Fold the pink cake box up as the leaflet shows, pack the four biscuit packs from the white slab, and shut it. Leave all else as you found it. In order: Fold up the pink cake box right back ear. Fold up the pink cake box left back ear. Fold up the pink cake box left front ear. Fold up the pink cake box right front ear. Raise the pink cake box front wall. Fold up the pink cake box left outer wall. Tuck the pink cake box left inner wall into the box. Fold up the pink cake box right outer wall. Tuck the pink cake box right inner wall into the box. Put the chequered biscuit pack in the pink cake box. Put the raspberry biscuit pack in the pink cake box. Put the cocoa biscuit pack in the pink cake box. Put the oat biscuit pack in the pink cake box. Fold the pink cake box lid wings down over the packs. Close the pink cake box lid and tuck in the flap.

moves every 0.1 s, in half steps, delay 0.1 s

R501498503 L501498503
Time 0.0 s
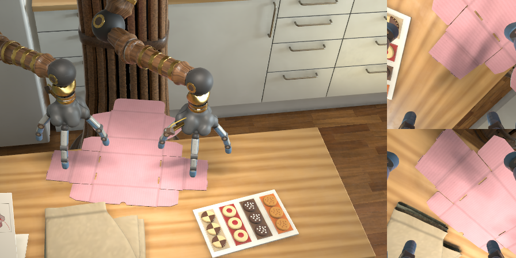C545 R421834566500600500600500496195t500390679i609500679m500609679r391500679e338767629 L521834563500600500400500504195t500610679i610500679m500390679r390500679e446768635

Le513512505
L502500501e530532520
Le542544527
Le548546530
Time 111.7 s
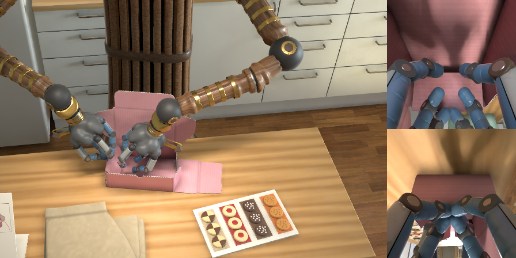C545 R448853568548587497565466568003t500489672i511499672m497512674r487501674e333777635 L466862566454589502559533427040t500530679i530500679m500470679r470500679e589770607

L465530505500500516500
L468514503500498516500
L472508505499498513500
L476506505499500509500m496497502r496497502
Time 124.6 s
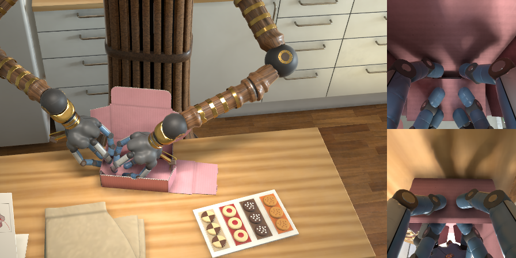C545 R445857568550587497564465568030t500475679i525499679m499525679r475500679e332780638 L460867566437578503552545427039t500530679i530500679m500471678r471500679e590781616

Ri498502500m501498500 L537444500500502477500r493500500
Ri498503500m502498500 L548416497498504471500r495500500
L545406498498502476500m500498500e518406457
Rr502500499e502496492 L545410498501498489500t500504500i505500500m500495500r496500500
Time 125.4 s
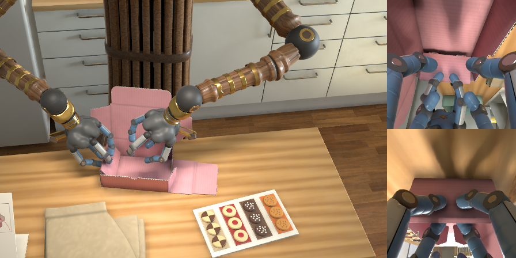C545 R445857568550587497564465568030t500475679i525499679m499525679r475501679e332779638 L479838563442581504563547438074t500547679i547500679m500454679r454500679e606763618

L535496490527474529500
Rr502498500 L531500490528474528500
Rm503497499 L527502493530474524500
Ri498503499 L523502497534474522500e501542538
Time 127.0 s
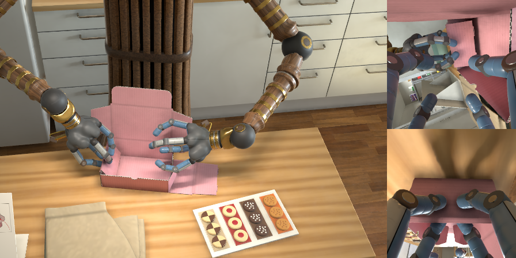C545 R445857568550587497564465568030t500475679i525500679m500525679r475500679e332779638 L492839565405530507528574561078t500548679i549500679m500451679r451500679e608791649

L503524511e491514508
L500530507e487516502
Rm504495498 L499524506500500500500e488512498
L498520503e490508497
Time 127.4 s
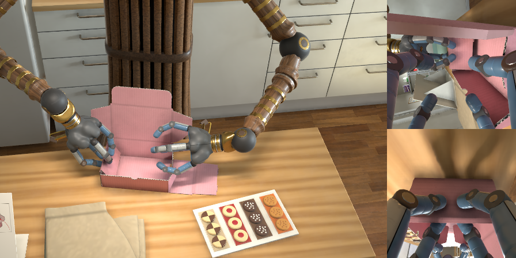C545 R445857568550587497564465568030t500475679i525500679m500525679r476500679e332779638 L493844566404528505524571566075t500545678i549500679m500451679r452499679e607794651

Rr501498499 L498524503t500504501e489510496
L498524503t500507502r497504501e488512498
Lt500511502r494505501e487514499
Ri496504499 Lt500514503r491506502
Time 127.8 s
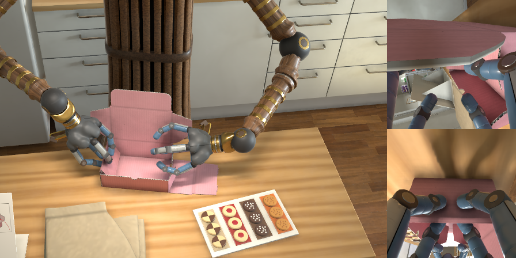C545 R445857568550587497564465568030t500475679i525500678m500525679r475500679e333779638 L493845566405530505526570566069t500540677i549500679m500451679r458495678e607793650

Lt500516503r489507502
Lt500517503r488508502
Lt500519503r487509502
Rr502498500 Lt500519503r486509502
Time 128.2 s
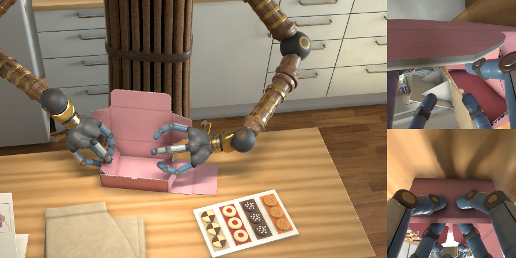C545 R445857568550587497564465568030t500475679i525500679m500525679r475500679e333779638 L493845566405531505527570566072t500543677i549500679m500451679r457497678e607792650

Ri497504499m504496498 Lt500519503r486509501
Lt500519503r485509501
hold
Lt500518502r486508501
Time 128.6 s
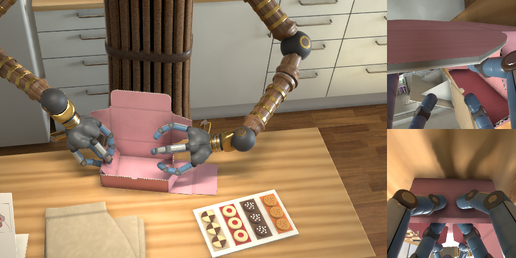C545 R445857568550587497564465568030t500475679i525500679m500525679r475500679e333779638 L493844566405532505527570566076t500547678i549500679m500451679r453499678e608792650

R500500500 Lr486508501
Lt500517502
Rr502498499 L495524509t500517502r487508501
hold
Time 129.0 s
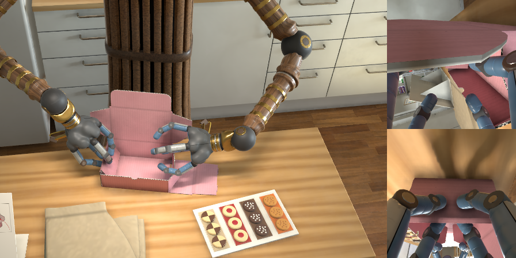C545 R445857568550587497564465568030t500475679i525500679m500525679r475500679e333779637 L493844566405532505527570566078t500549678i549500679m500451679r451500679e608791649

Lt500513502i498500500m500502500r491506501
Rm504496497 L497524510t500503501i497500499m500503499r499502500
Rr501499499 L497526510t500493498i487500496m500513496r511501497
L499526509t500485495i476500491m500524491r523502492
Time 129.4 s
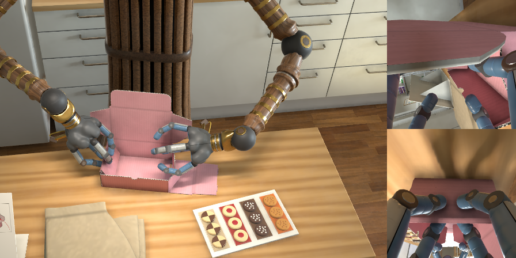C545 R445857568550587498564465568030t500475679i525501679m500525679r475500679e333779637 L493845566406532505528570566067t500542677i545500678m500455678r456495677e608792650

Ri497503499 L499522509t500482492i467500486m500533486r530505487
Rm503495498 L499516509t500488496i476500490m500524490r521504492
Rr501498499 Lt500498501i493500499m500506499r506503499
Ri497502499 L500504504t500508506i510500507m500490507r492502507
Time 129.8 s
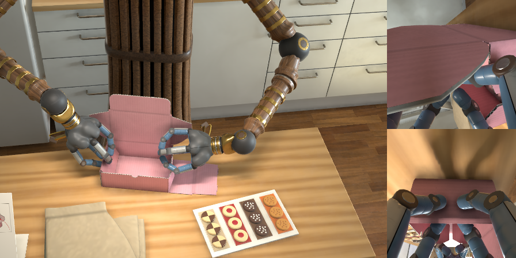C545 R445857568550587498564465568030t500475679i525501679m501525679r476500679e332779638 L493848567405529506526570566018t500523670i516500667m500484667r483498667e606795652

Lt500512506i516500508m500484508r485502508
Lt500513505i515500506m500485506r484502507
Lt500512504i511500504m500489504r485502505
Rr501499500 Lt500512504i508500503m500492503r486502505
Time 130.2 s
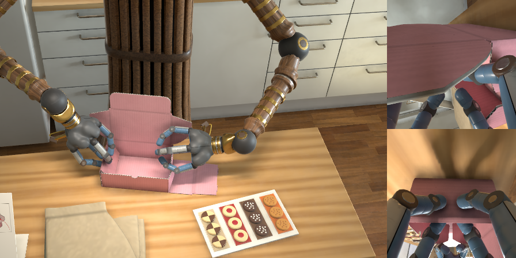C545 R445857568550587497564465568030t500475679i525500679m501525678r475499678e332779638 L494847567404529505525571566042t500529674i533500675m500467675r474497673e607794652

Lt500511504i506500502m500494502r487503504
Rm502496499 Lt500511504i505500502m500495502r488503504
Lt500511504i504500501
Rr501500500 Lm500497501r490504503
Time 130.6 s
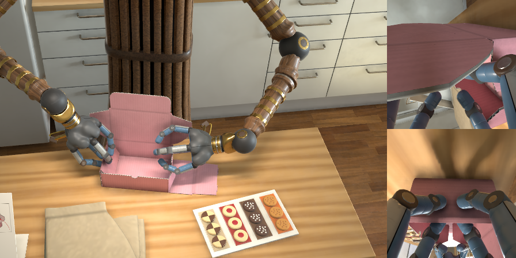C545 R445857568550587497564465568030t500475679i525500679m500525679r475499679e332779638 L494846567405530505525571566051t500531675i539500678m500461678r468496676e607794652

Li502500501r490504503
Ri496503498
Lt500510503m500499500
Li501500500
Lm500499500
Rr500499500
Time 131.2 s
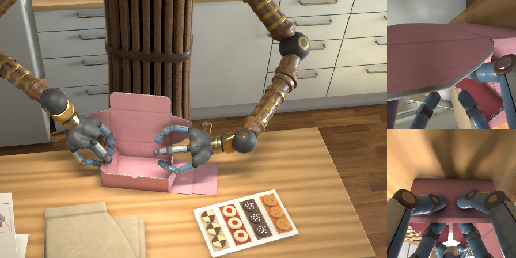C545 R445857568550587497564465568030t500475679i525500679m500524679r476500679e332779638 L494846567405530505526570566054t500532675i542500679m500458678r466496677e607794651

hold
hold
Ri496502498m501496498r500499500
Rr500500499
Rr500500499
Rr500501500
Rm502497498r500500501
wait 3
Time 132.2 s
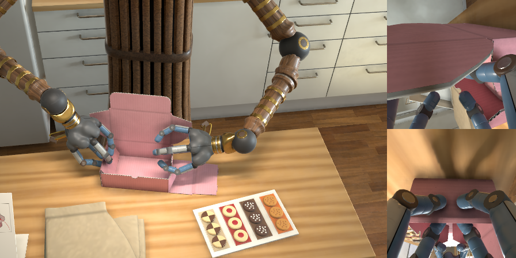C545 R445857568550587497564465568030t500475679i525500679m500525679r475500679e332779638 L494846567405530505526570566054t500532675i542500679m500458678r464496677e607794651

hold
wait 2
Rm501497499
hold
hold
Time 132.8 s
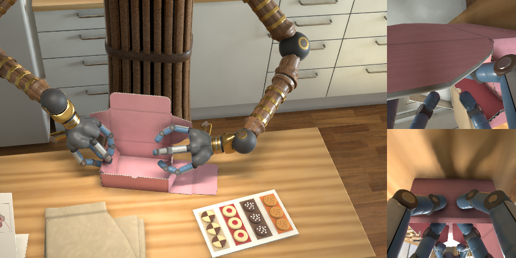C545 R445857568550587497564465568030t500475679i525500679m500525679r475500679e332779638 L494847567405530505526570566054t500532675i542500679m500458678r464496677e607794651

hold
hold
Ri495502498m502497499r501500499
hold
hold
hold
hold
hold
hold
Rr500499500
hold
hold
hold
hold
Rr501499500
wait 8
Rr501500499
hold
hold
Rt500499500
hold
hold
Rt500501500i494502498
R499498502500502496500t500501500
R496494502500504484500 L499514506
R494490503498504471500r501499500 L498516508
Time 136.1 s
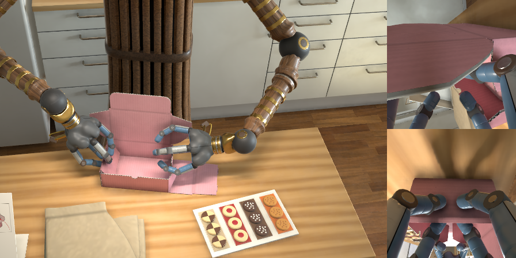C545 R445857568552585497564463568030t500475679i525499679m500525679r475500679e331781641 L494847567405530505526570566054t500532675i542500679m500458678r464496677e607794651

R492488502498504464500
R490490501499502462500
R490494501499500462500i494505497
R493498500499500462500i493506497m503495498
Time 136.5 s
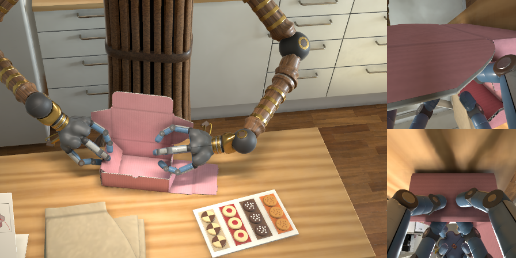C545 R443854568572569495554449567032t500475679i526497680m499526680r473501680e331791656 L494847567405530505526570566053t500531675i542500679m500458678r464496677e607794651

R493500500497502461500i492507497r504497498e528558555
R495502501497502461500m504493497
R497504501497500461500i491508496r506496497
R499508502498500467500i490509495m505492496
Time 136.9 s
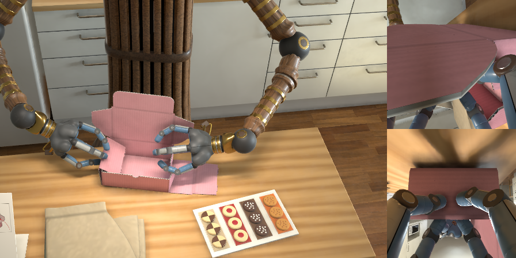C545 R441854568588547494538438568033t500475679i527496680m498528680r472502680e338803667 L494847567405530505526570566053t500531675i542500679m500458678r464496677e607794651

R503512502499502481500i490510495m505491496r507496497
R503516502501500498500m501498499r500501500
R503514502501500510500i499502500r498501501
R503514502501500519500i502501501m501498499r499501501e479476481
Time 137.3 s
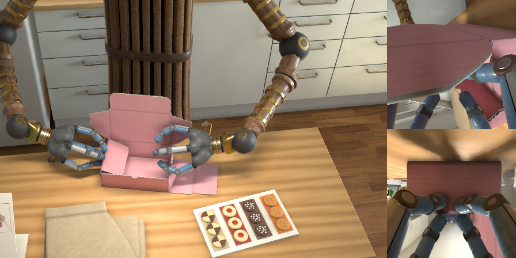C545 R442855568592538494531435569029t500475679i517506675m500524679r476500679e342807668 L494847567405530505526570566053t500531675i542500679m500458678r464496677e607794651

R506514501501500522500i504501502e474470476
R506514501502500520500i506497503m504496498r501498500e480474475
R506516501501500514500i506497503
R508518502501500510500i504494502m506494498r503495499
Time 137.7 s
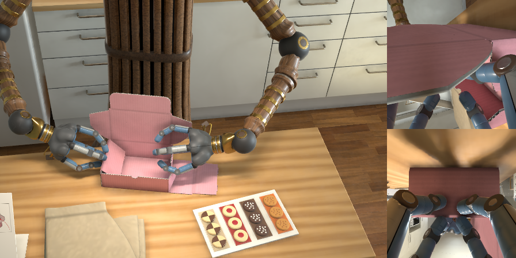C545 R441857568587548494539438568032t500475679i521505677m497527679r473504680e337802665 L494847567405530505526570566053t500531675i542500679m500458678r464496677e607794651

R508518502m507493498r504494499
R508518502m508492498r504493499
Ri501499500r505492498
Rm509491497
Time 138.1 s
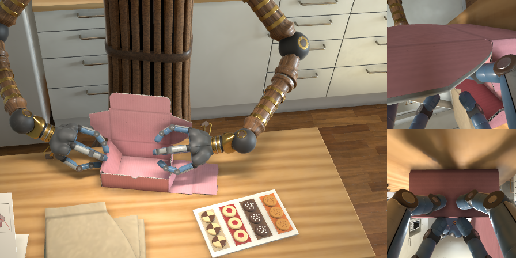C545 R442857568587549493540439568033t500475679i524500679m497527679r473504680e337802665 L494847567405530505526571566053t500531675i542500679m500458678r464496677e607794651

Rm510491497r506491498
Rr506491498
Rm510491497r506491498
R503516502m510491497r506490498
Rm511491496 L499516509
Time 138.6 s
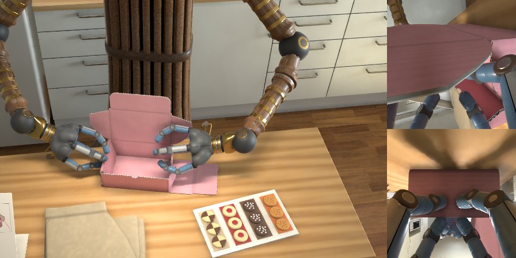C545 R442857568587549494540439568031t500475679i525499679m498526679r474502679e337802664 L494847567405530505526571566053t500531675i542500679m500458678r464496677e607794651

R503518502i500501500r507490498
Rm511491496
Rm512491497r507489498 L499510506
Rm512491496r507489497 L498498503
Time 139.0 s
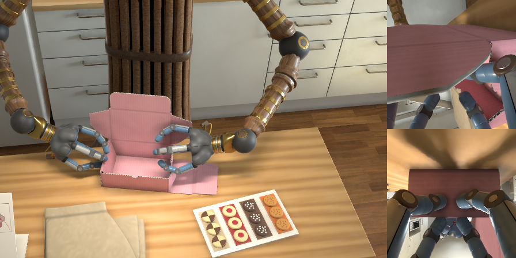C545 R442857568587549494540439568031t500475679i525499679m498526679r474502679e337802665 L494847568405530505526570566053t500531675i542500679m500458678r463496677e607794651

Rm512490496 L500484500e500502500
Ri499502501m512490496r507488497 L502474492e503494495
Rm513490496r507488497 L502468485494502503500t500495500i489500498m500511499r508501499e501490487
Rr507487497 L496476484477510496500t500485496i478500494m500522494r519500494e498486476
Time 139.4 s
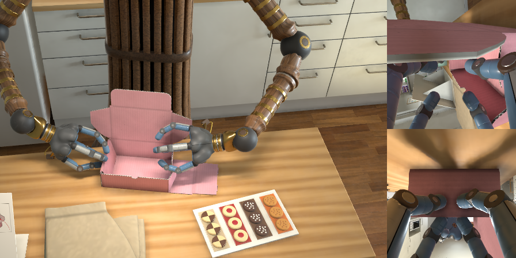C545 R442857568587549494540439568031t500475679i525499679m499526679r474502679e337802665 L494842566404529506526572565060t500540678i540500678m500460678r460500678e608792650

Ri499502500m513489495r508487497 L491486488462518490500t500499501i499500501m500501501r501500501e498484471
L490490490457522487500t500499502i500500502m500499502r501500502e499482469
Rr508487496 L490490490455522486500t500501502i502500503m500498503r498500503e501480470
Rr508486496 L492490491456520489500t500496501m500503501r503500501e503480474
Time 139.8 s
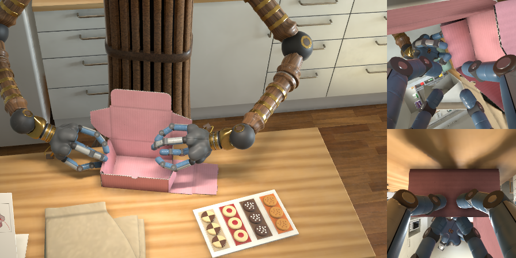C545 R442857568587549494540439568031t500475679i525499679m499526679r474502680e337801664 L492840563409540510541584535048t500534679i533500679m500466679r466500679e608788644

Rm514489495 L491492492457520487500t500497499i496500499m500504499r504500499
Rm514488494r508486496 L489492491458522485500t500489496i485500493m500515493r516500493
Ri498503499 L488492493461520487500t500499500i499500500m500501500r501500500
Rr509486495 L492496498477512492500t500495498i493500497m500508497r507500497
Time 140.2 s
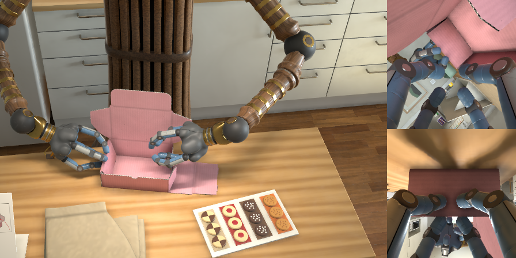C545 R442857568587549494540439568031t500475679i525499679m499526679r475501679e337802664 L490838561415551509552586500029t500526677i523500675m500477675r477500675e609784639

Lt500504502i507500503m500493503r493500503
Rm514488494r509485495 Li505500502m500495502
R500500500500500500500i498504499 L500500500500500500500t500503502
hold
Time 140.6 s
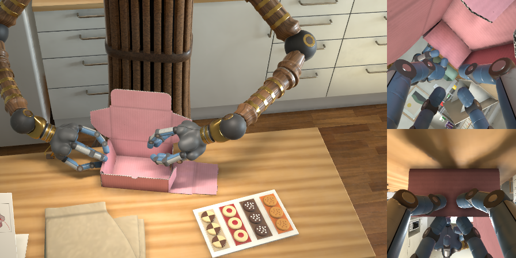C545 R442856568587549494539438568029t500475679i527498679m502524678r476498678e337802665 L490838561416553509553585496039t500529678i529500678m500471678r471500678e609783638

R502506501i496505499 Lr499500501
Ri495506499
Ri495506498m509491495r506490497
Rr506491497
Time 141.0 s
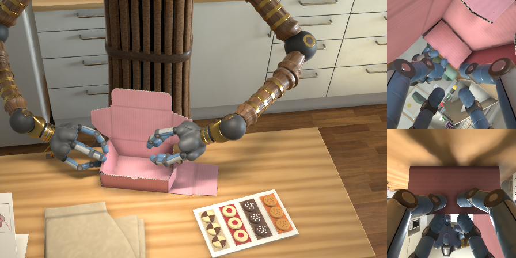C545 R442856568587549494539438568028t500475679i527498680m503523678r477497678e337802665 L490838561416553509553585496040t500530679i529500678m500470678r470500679e609783638

R501516503501500503500i494507498m508492495r505491497 L498498503492504498500
R502522504501500505500m508492496r505492498 L495496501485510494500
R502528504500500507500i494507498m508492496 L493496500482510492500
R501534505500500507500m508491496r506492497 L493496500482510492500
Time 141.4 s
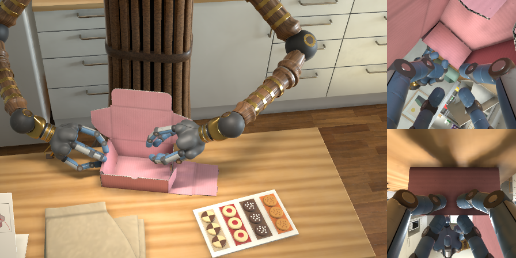C545 R442857568587550494540439569030t500475679i524502679m500525679r475499679e337802664 L489838561418557509556582486040t500530679i529500678m500470678r470500679e609781637

R501532505 L492496502480512491500
Ri499500499 L490496501481514489500
Ri503496501 L488498500483514490500e500474472
Ri504495501m513488495r510489496 L487498502483514490500e502472473
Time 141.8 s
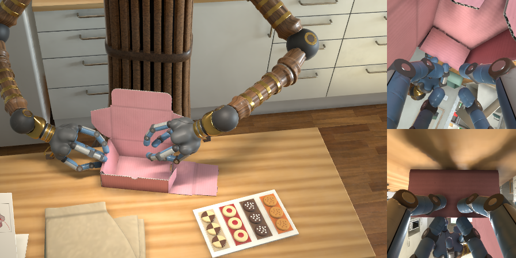C545 R442857568587549494540439569032t500475679i521504677m498527679r472501679e338802665 L487837561423564508559574469040t500530679i529500678m500470678r470500679e609777633

R505528503502500508500 L486498504482514487500e499474474
Ri502498501m513487494r511489496 L485496505483514486500
Rm514487494r511488496 L485496505485514487500
Rr512488496 L485498505485514487500
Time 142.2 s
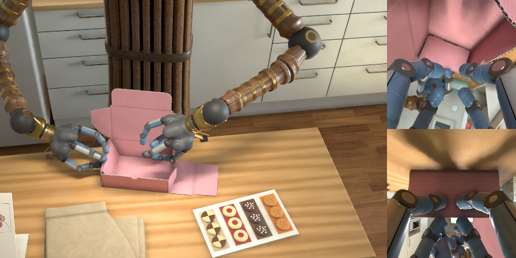C545 R442857568587549493540439568032t500475679i525500679m498527679r473501679e338802665 L484837562431572507561563453040t500530679i529500678m500470679r470500679e609771627

Rm514486494 L483500506485514487500
Rm514486494r513488496 L480502507485514487500
R504526505r513487495 L479502509485514487500
L480506507486514485500
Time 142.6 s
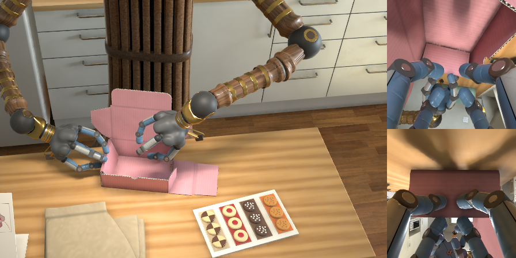C545 R442857568587549493540439568032t500475679i525500679m499527680r473502680e338802665 L480838563439579505561551439040t500530679i529500678m500470679r470500679e606766620

Rm514485493r513486495 L475512507488514484500
Rr513486494 L468520507488514484500e463476451
Rr514486494 L466526508489514482500
L467526509489514482500
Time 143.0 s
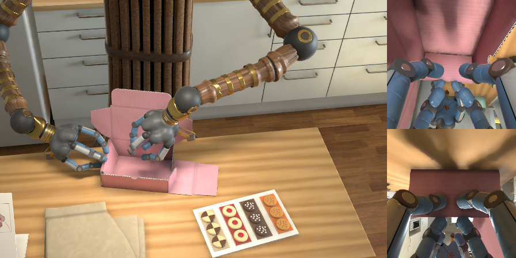C545 R442857568587549493540439568031t500475679i525500679m500526679r474501679e338802665 L474842565450587504560537429040t500530679i529500678m500470679r470500679e599761610

Rm514485492 L478516506493510489500
Rm514484492r514485494
hold
hold
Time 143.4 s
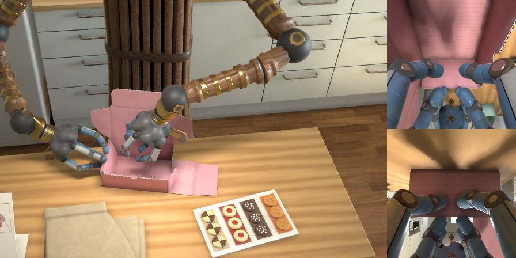C545 R442857568587549493540439568031t500475679i525500679m500526679r474501679e338802665 L471845566455589503558532425040t500530679i529500678m500470679r470500679e595760607

Rm514484492r515485493 L479542500500500504500
Rr515485493 L458582501499500509500e466560503
L457592503501500514500e469572517
Rr515485493 L468580503501498519500e482574531
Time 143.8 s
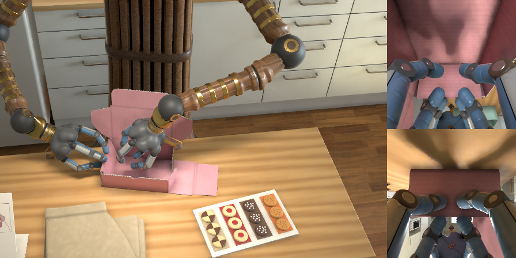C545 R442857568587549493540439568031t500475679i525500679m500526679r474501679e338802665 L465858566449586504556536425040t500530679i529500678m500470679r470500679e590770608

R504526505 L472560505501498522500e487566534
R504522505m513484491 L470538504500500521500
R504518505r515485493 L474518501
R502516504 L478506501
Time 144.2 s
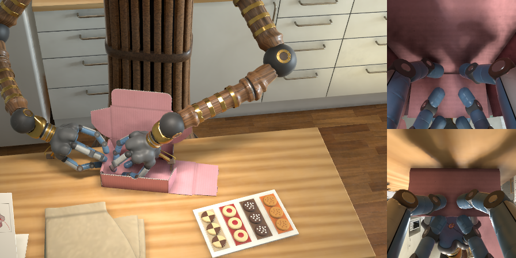C545 R442857568587550493540439568029t500475679i525500679m501524679r476499679e337802665 L458867566439579505551543425040t500530679i529500678m500470679r470500679e587781613

L483500502
R504518505 L486500504
Ri498501499m510486493 L486502504
Rm509487493r511489494 L486502504
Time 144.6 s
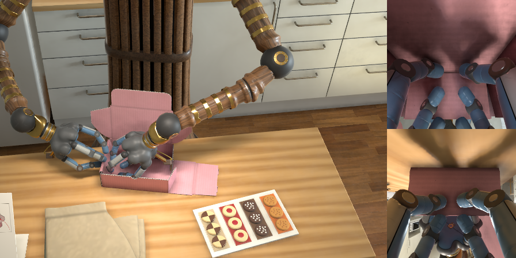C545 R442856568586550493541440568028t500475679i526498679m503523678r477497678e337801665 L456867566439579504551543425037t500530679i529500678m502473677r473502677e586781613

R504524505i497502500e501496487 Lm497497502r496497502
R504528505i497503500m508488494r510490495 L491504504500500500500m496496503
R504530505 Lm495495503r494496503
R507532504i497503499m509488494r511491495 Lm494494503r493495503
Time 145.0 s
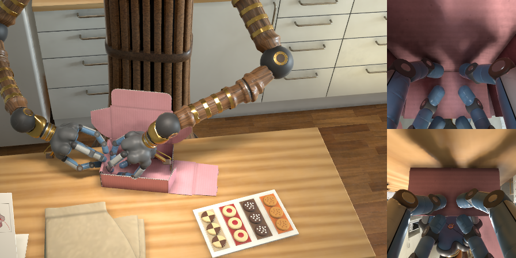C545 R442857568586550493540439568029t500475679i525499679m501523678r476498678e337801664 L455867566438579504551543426036t500530679i529500678m503474677r474503677e586782613

R507532504m509488494 Lm494493503r493494503
Rm509488494 Lm493492503r492493503
Rr511490495 Lm493491504
Rr511490495 Lm493491504r491493504
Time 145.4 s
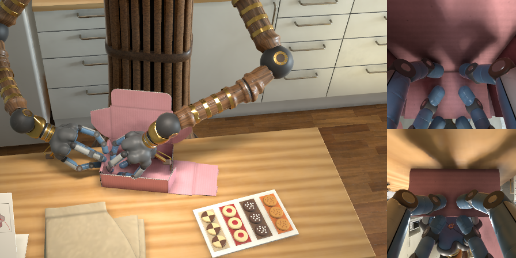C545 R442857568587549493540439568030t500475679i524500679m501524678r475499678e337802665 L456867566438579504551543426037t500530679i529500678m502473678r472502678e586782613

Rm509488495 Lm492491504r491493504
Rr511491496 Lm492490504r491492504
Ri499502500 Lr490492504
R509524505 L494502503m492490504
R509518505 L498502503500498500500m492490504
R509514505m508488495 Lm493490503r490493503
R509508505 L494500503
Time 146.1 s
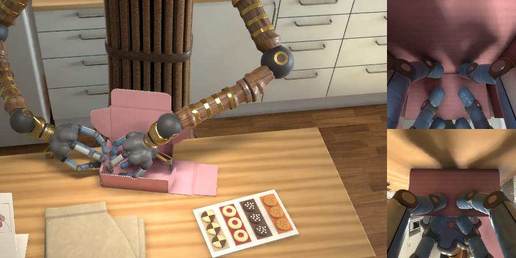C545 R442857568586550493540439568029t500475679i525500679m501524678r476499679e336801665 L457867566438579503551543426040t500530679i529500678m499470680r470499680e586782613

R506508506r510492496 Lr492495502
R506510506i498503499m506490496r509493496 L491498504r493496502
Rm505491496 L488498505m495493502r493497502
Ri497504498m505492496r508494497 L488500505m495494502r494498502
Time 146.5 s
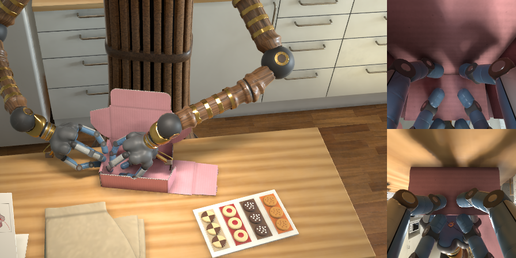C545 R442856568586551493541440568027t500475679i526498680m502522678r478497678e336800664 L457867566439579503552543426041t500529679i529500678m499469680r469497679e586782613

Ri497504498m504493496r507495497 L488502505m496494502
Ri496505498r506496497 L488502505r494499501
R509516505m504494497 L488502505
R509518505i496505499m503494498r505497498 Lr494499501
R509522505m503495498r505497498 Lr494499502
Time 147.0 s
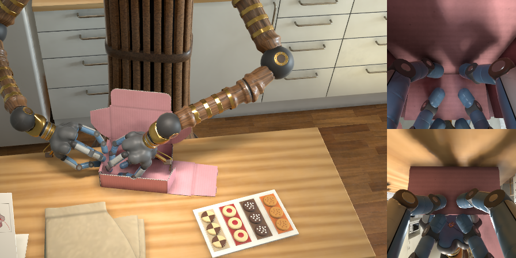C545 R442856568586551493541440568027t500475679i525499678m502522678r477497678e336800664 L456867566438579503551543426039t500529679i529500678m499471679r469499678e586782613

R511526504r505497498 Lm496492503
R513528505m504495498r505497498 Lr495499503
R513530505
R513530505i499502500
